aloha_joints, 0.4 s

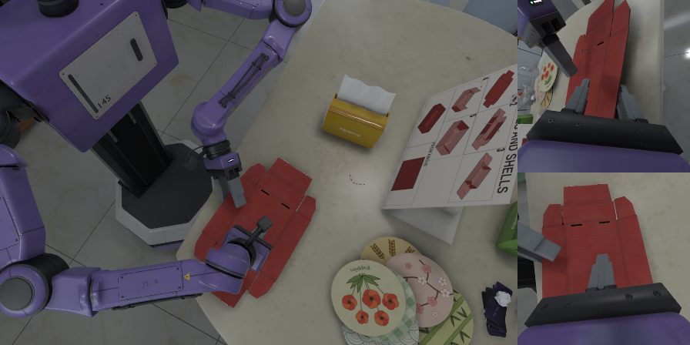R joints 59 37 114 86 74 79 -78, 542 -58 51, -3 63 -78, 100 5 0, 0. L joints 77 35 68 127 -13 69 3, 435 -27 39, 66 -46 -59, -68 -4 -73, 50. Torso joints 668. Base. Camera 642 -220 814, -23 35 -91, 82 57 1
[1.341, 0.605, 1.195, 2.211, -0.229, 1.211, 0.056, 0.54, 1.022, 0.648, 1.988, 1.505, 1.289, 1.386, -1.360, 0.00, 0.668, 0.000, 0.000, 0.000]

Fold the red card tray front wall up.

[1.342, 0.604, 1.196, 2.210, -0.226, 1.211, 0.055, 0.54, 0.936, 0.694, 1.982, 1.554, 1.291, 1.319, -1.368, 0.00, 0.668, 0.000, 0.000, 0.000]
